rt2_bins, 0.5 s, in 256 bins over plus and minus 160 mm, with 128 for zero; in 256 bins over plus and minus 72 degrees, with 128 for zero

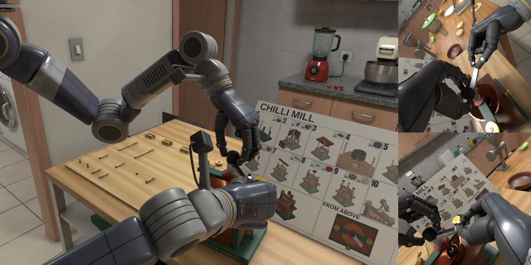R 525 -63 1081, 38 85 -37, 91 -41 0, 0, tips 17 39 123, 17 56 125, 7 45 62, -10 43 56, -22 42 51. L 528 17 1102, 0 0 -100, -54 84 0, 28, tips 15 -25 124, 23 -68 125, 6 -68 125, -10 -40 61, -22 -40 54. Base. Camera 270 -473 1392, 31 86 -40, 94 -33 3

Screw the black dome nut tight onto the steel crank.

0 128 128 128 128 128 128 255 128 128 128 128 128 128 128 128 128 128 128 128 128 128 128 128 128 128 128 129 231 189 129 125 128 128 131 128 128 130 128 128 128 131 129 128 132 128 128 128
